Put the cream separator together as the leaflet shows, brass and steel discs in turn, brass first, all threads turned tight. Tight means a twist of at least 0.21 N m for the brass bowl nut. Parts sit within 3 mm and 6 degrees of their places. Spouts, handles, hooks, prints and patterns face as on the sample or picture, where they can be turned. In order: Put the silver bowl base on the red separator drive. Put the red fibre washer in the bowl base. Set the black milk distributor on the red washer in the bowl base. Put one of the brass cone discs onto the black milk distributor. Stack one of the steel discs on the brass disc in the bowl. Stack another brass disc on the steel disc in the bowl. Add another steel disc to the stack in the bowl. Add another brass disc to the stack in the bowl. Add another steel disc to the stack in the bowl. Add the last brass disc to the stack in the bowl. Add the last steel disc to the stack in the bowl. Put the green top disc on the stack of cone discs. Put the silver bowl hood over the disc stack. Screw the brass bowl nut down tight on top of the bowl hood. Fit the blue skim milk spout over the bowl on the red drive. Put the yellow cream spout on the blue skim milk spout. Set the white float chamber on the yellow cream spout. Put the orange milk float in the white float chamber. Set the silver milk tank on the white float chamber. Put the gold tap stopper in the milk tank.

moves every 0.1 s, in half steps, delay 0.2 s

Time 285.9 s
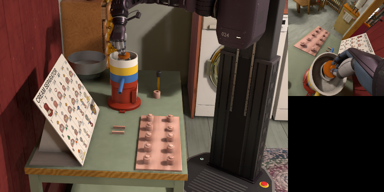C527 R477668670514599508478510403006t513530604i520550605m505548605r491535548l482535543e505623748

R500526502
R502522500
R502514498
hold
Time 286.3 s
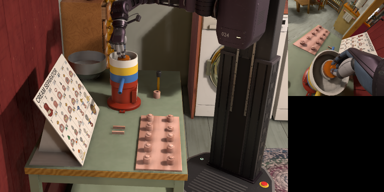C527 R477672671513599507478510403006t513530604i520550605m505548605r491535548l482535543e506623748

hold
hold
Rt501505499i499496499m500498499
R502496498t500501500i500500501m500499500
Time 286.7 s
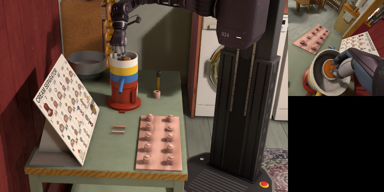C527 R477673671513599507478510403007t513530604i520550605m505548605r491535548l482535543e505623748

R500478500500504500500t500498500i500502500m500502500
R497462506500508500500t500496500i500504500m500505500
R486458521502520502500t500489500i500510499m500512500r500500502l500500501
R477468538502532502500t500485500i500514499m500516500r500500503l500498504
